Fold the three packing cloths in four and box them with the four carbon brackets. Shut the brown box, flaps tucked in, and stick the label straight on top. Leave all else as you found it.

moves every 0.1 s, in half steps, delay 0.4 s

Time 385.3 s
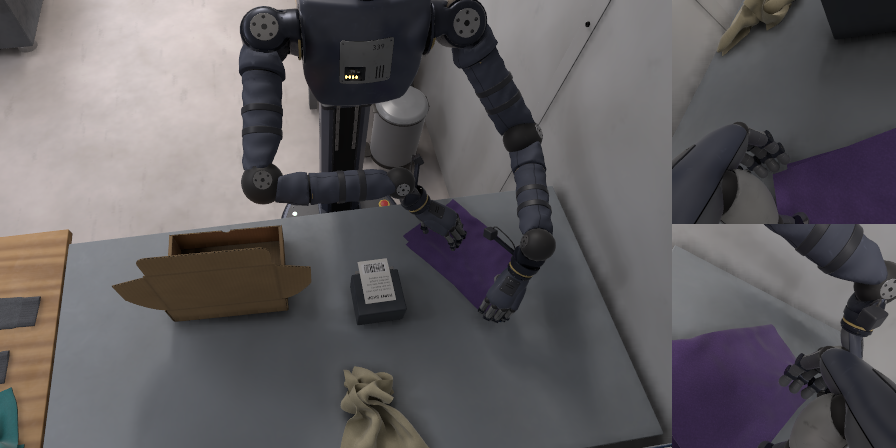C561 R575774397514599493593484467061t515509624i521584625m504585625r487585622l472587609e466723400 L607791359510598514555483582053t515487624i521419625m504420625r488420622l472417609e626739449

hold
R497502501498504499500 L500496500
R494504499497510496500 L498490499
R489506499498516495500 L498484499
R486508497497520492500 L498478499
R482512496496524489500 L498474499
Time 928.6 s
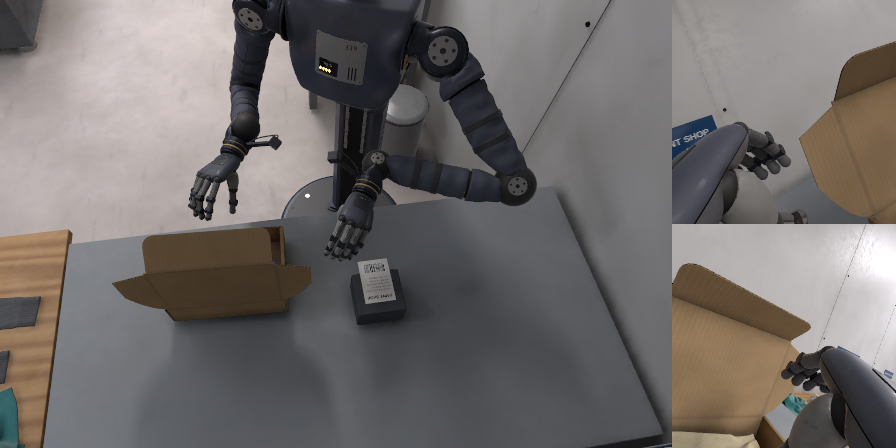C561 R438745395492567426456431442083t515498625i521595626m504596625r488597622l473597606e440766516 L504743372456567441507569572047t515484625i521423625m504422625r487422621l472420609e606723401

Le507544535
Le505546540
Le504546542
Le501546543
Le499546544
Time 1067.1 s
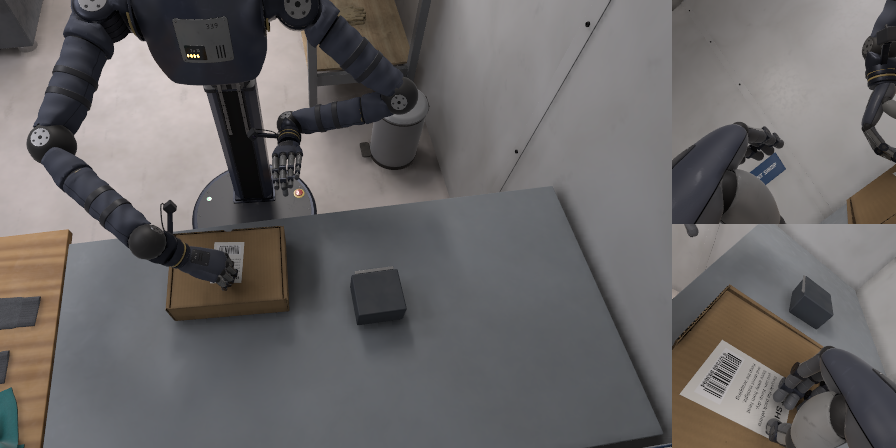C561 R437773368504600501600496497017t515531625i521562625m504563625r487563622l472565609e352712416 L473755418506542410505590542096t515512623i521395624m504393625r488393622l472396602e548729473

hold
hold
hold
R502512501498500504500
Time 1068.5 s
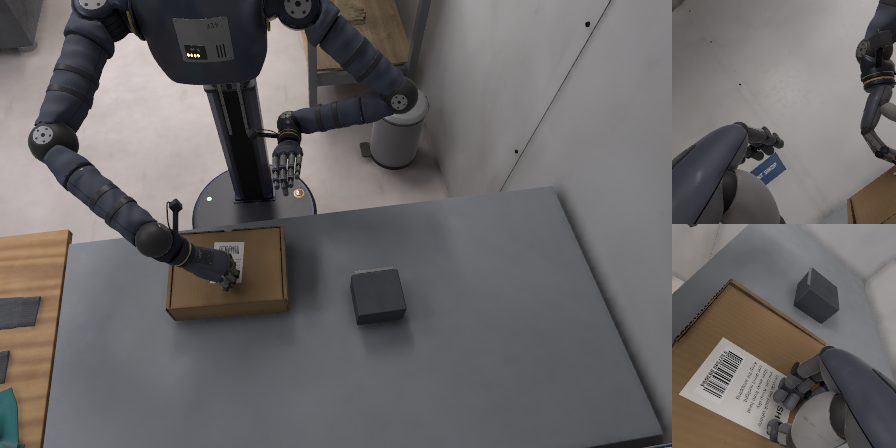C561 R437774368498600500600502497016t514531624i521562625m504562625r487563622l472565609e354709414 L473755418506542409505590542096t515512623i521395624m504393625r488393622l472396602e548729473

R497506501m500502501
R497496501i500503501
R497490505
R499488515501500498500i500501500
R498492521500500496500i500499500
R498498526501500494500i500499499m500499499
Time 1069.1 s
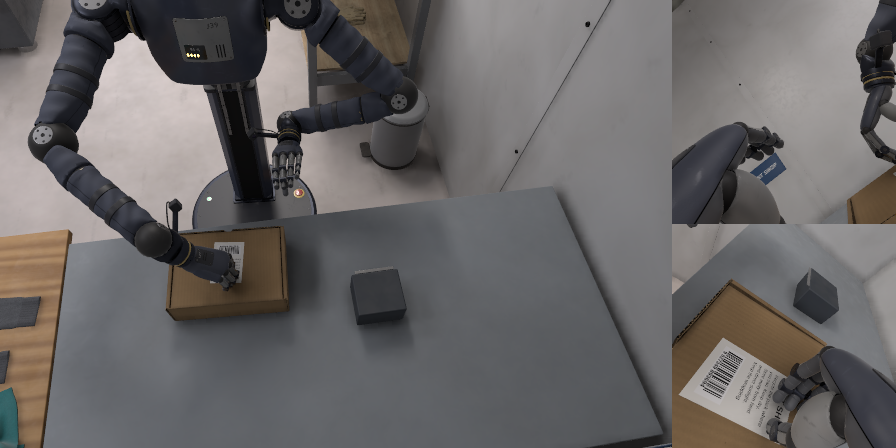C561 R437774368498600500600502497016t515531625i521562626m503562625r487563622l472565609e354709414 L473755418506542410505590542096t515512623i521395624m504393625r488393622l472396602e547729473

R498500526501500494500
R498502526500500496500
R499502524500500496500
R499508520502500496500
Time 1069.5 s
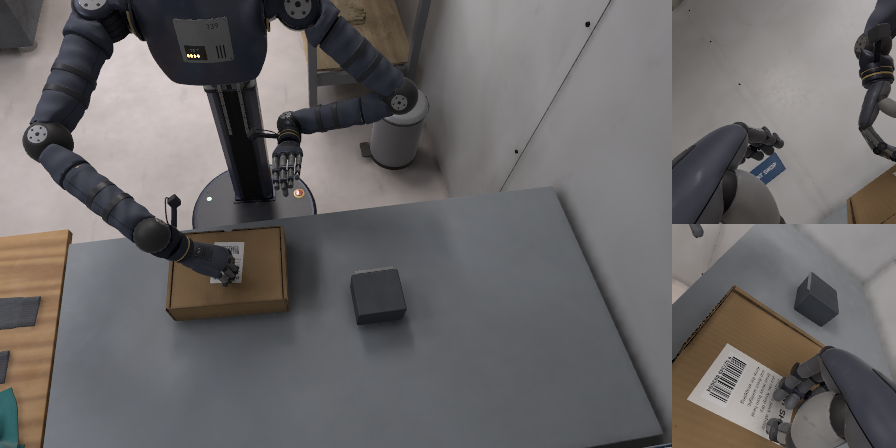C561 R437772370499600500600501497017t515531625i521564626m504563626r487563622l472565609e351708415 L473755418506542410505590543096t515512623i521395624m504393625r488393622l472396602e548729473

R498512513502500496500
R499512506
R499508502
R500510500
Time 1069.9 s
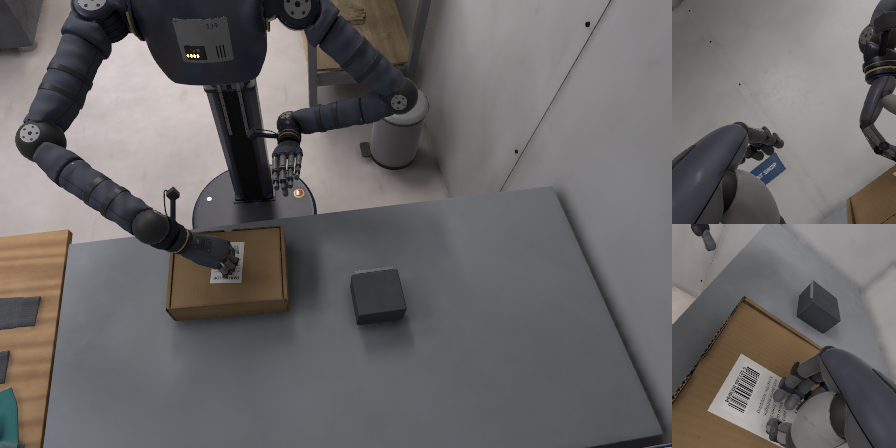C561 R436772376503600500600497497016t515531624i521563625m504562625r487563622l472565609e346710417 L473755418506542410505590542096t515512623i521395624m504393625r488393622l472396602e548729473

R500512500
hold
hold
hold
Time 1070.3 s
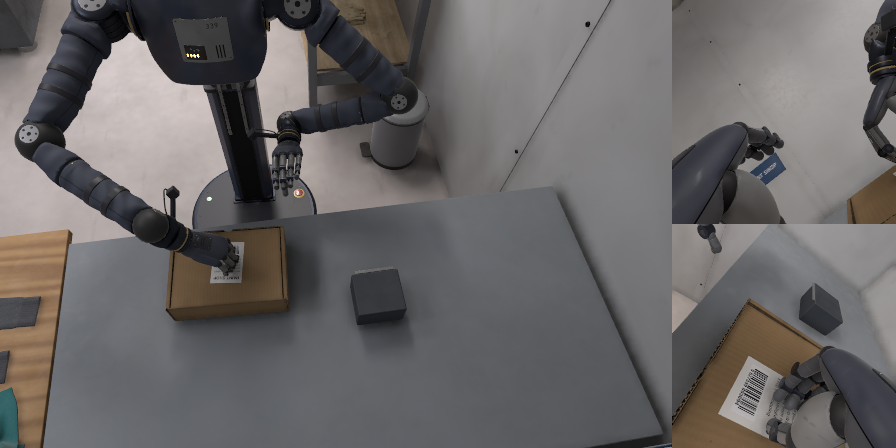C561 R436774377505600501600495496016t515531624i521563625m504562625r487563622l472565609e345711417 L473755418506542410505590542096t515512623i521395624m504393625r488393622l472396602e548729473

R500512500500500504500
R500512500498500508500e511488492
R502510501500500509500
R502510501500498509500
hold
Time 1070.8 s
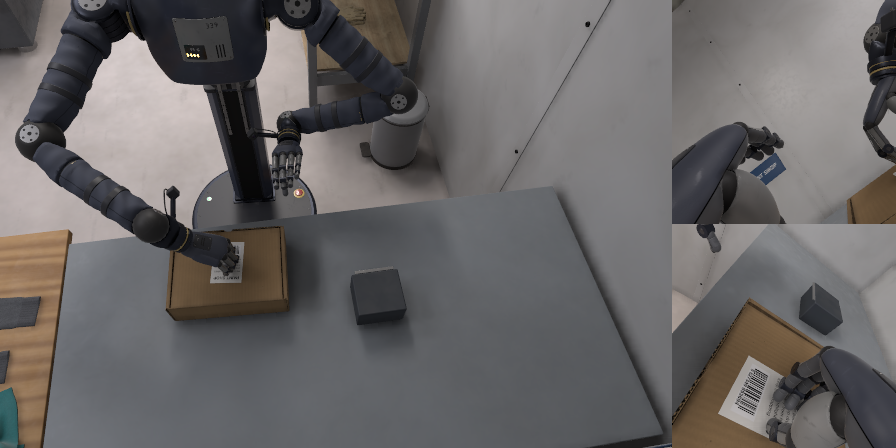C561 R436774377504600501600496496016t515531624i521563625m504562625r487563622l472565609e346711417 L473755418506542409505590542096t515512623i521395624m504393625r488393622l472396602e547729473

hold
Ri500501501m501501501
Rt499500500m501502501
hold
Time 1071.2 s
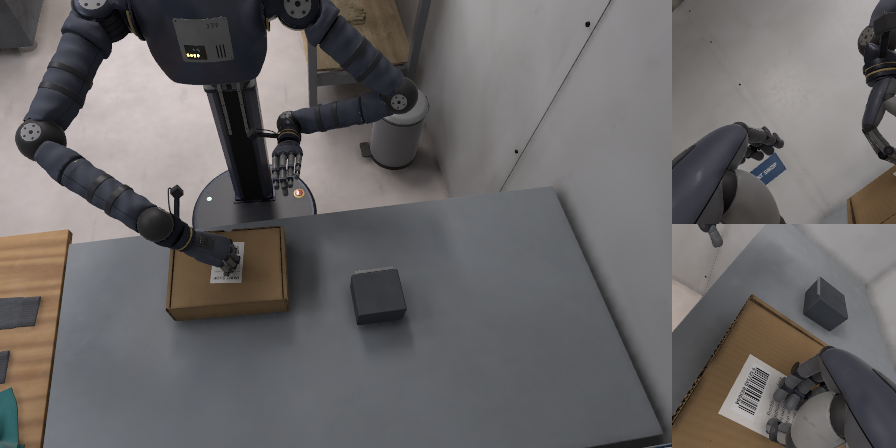C561 R437774377498600500600502497016t515531624i521562625m504562625r487563622l472565609e348708416 L473755418506542410505590542096t515512623i521395624m504393625r488393622l472396602e547729473

R497506501
R497498501
R497490505i501502501
R497488514501500498500
R498492521500500496500i500500499m499499500
R498496526500500496500
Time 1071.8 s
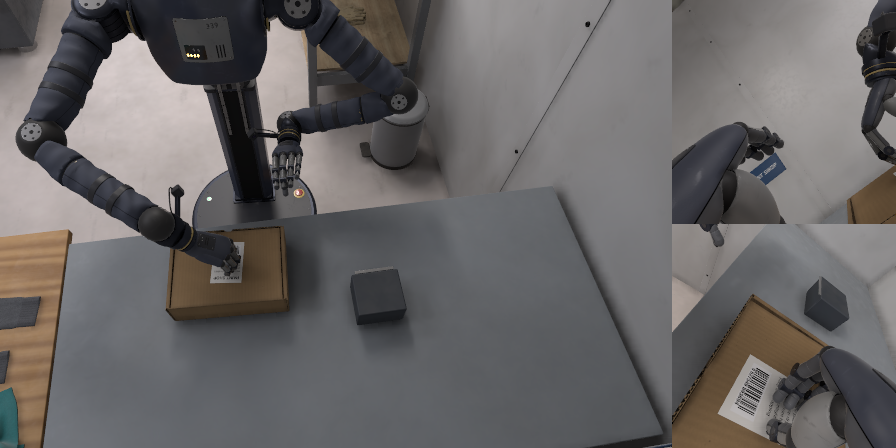C561 R437774377498600500600502497017t515531624i521562625m505563625r487563622l472565609e348708416 L473755418506542410505590542096t515512623i521395624m504393625r488393622l472396602e548729473

R498500526500500496500
R498502526501500494500
R499504524501500494500t501500500
R497506519
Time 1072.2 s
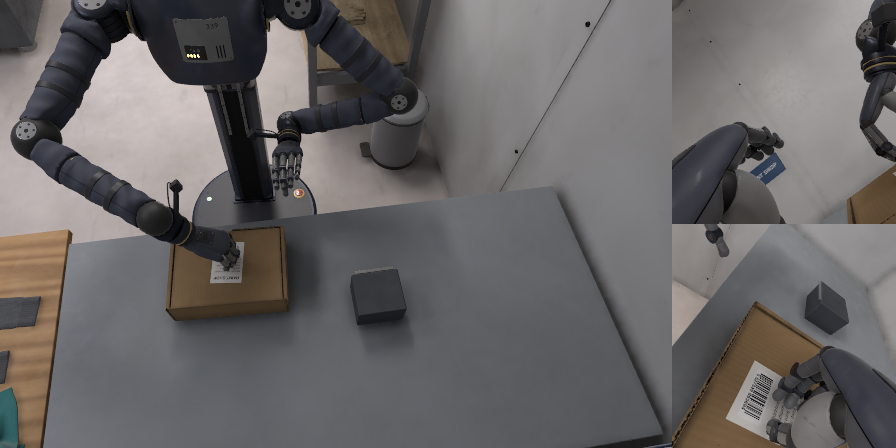C561 R436772381500600500600500497017t515531625i521563625m504563626r487563622l472565609e345708416 L473755418506542410505590542096t515512623i521395624m504393625r488393622l472396602e548729473

R499510515501500498500
R501510507
R499510502
R500508500
